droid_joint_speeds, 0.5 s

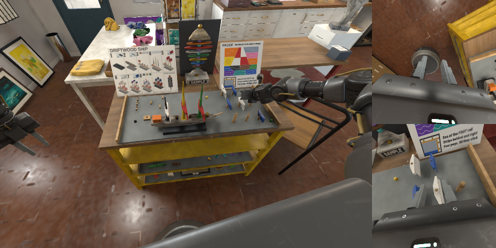R joints 88 57 -123 80 -12 -21 -64, 700 -520 913, 76 -10 -64, -14 -99 0, 39. L joints 113 47 -126 87 -74 24 -11, 526 423 1002, -11 -9 -99, 67 -74 -1, 35. Torso joints 766. Base. Camera 125 -20 1458, 62 -16 -76, -26 -97 0

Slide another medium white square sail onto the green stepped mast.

[0.01, -0.01, -0.03, -0.01, 0.01, 0.01, 0.01, 0.64, 0.01, 0.00, 0.00, 0.00, -0.01, 0.01, 0.00, 0.68, -0.007, 0.000, 0.000, 0.000]
